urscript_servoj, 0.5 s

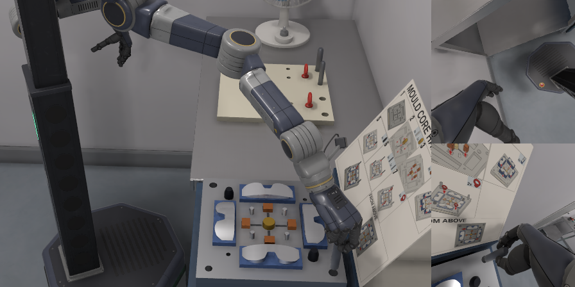R joints 52 79 89 33 -70 -44 -22, 339 -834 152, 0 -2 -100, 35 -94 2, 12, tips 14 33 124, 24 59 126, 6 59 125, -10 43 56, -22 42 51. L joints -11 -41 13 135 -1 -100 -1, 116 257 63, -67 14 -73, -75 -9 66, 96, tips 15 12 123, 21 -106 124, 4 -106 125, -13 -107 122, -28 -104 102. Torso joints 690. Base. Camera -243 -1524 1087, 31 72 -62, 92 -39 1
servoj([0.9011, 1.3749, 1.5556, 0.5792, -1.2138, -0.7766, -0.3857]) # right
rq_move(224) # right
set_thumb([0.014, 0.033, 0.124]) # right
set_index([0.024, 0.059, 0.126]) # right
set_middle([0.006, 0.059, 0.125]) # right
set_ring([-0.010, 0.043, 0.056]) # right
set_little([-0.022, 0.042, 0.051]) # right
servoj([-0.1891, -0.7157, 0.2304, 2.3590, -0.0138, -1.7414, -0.0108]) # left
rq_move(0) # left
set_thumb([0.015, 0.012, 0.123]) # left
set_index([0.021, -0.106, 0.124]) # left
set_middle([0.004, -0.106, 0.125]) # left
set_ring([-0.013, -0.107, 0.122]) # left
set_little([-0.028, -0.104, 0.102]) # left
set_torso([0.690])
set_base([0.000, 0.000, 0.0000])

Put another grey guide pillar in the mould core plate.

servoj([0.9021, 1.3523, 1.5526, 0.5674, -1.2050, -0.7495, -0.3811]) # right
rq_move(255) # right
set_thumb([0.017, 0.048, 0.119]) # right
set_index([0.022, 0.051, 0.123]) # right
set_middle([0.006, 0.052, 0.122]) # right
set_ring([-0.010, 0.042, 0.056]) # right
set_little([-0.021, 0.041, 0.051]) # right
servoj([-0.1887, -0.7163, 0.2314, 2.3586, -0.0130, -1.7402, -0.0116]) # left
set_base([0.000, 0.000, -0.0001])
